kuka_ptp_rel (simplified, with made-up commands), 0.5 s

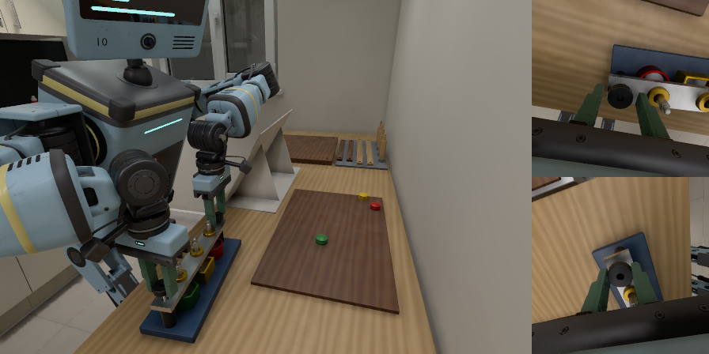R joints 112 80 -86 132 -88 92 -34, 356 -350 112, -1 0 -100, -100 6 1, 30. L joints 132 -4 -104 104 104 -71 102, 335 -90 103, 0 0 -100, -1 -100 0, 45. Torso joints 434. Base. Camera 650 -664 478, -27 88 -39, 96 29 -3

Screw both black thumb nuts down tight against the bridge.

R: PTP_REL {A1 -1.51, A2 0.02, A3 -0.75, A4 -0.05, A5 -1.66, A6 -1.49, A7 -0.12}
R: GRIP(24.8)
L: PTP_REL {A1 -0.16, A2 -0.11, A3 -0.13, A4 -0.15, A5 -0.13, A6 0.06, A7 -0.03}
